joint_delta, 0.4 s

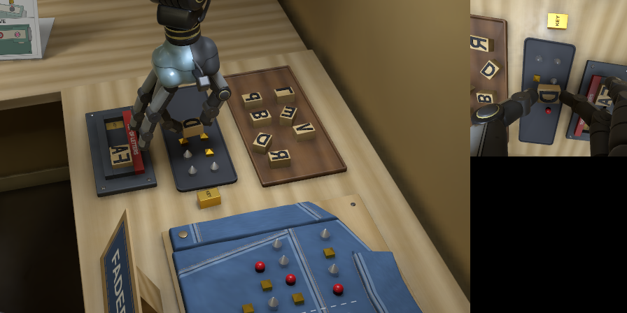R joints 8 42 45 118 -48 40 -133, 564 269 71, 1 0 -100, -93 -37 -1, 32, tips 0 -29 175, 30 97 175, 0 27 178, -30 99 175. Torso joints 495. Camera 709 -760 873, -5 76 -65, 100 4 -2

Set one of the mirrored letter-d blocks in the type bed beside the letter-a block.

R443437487620494426641485t500512497i500498501m500483495r500495501
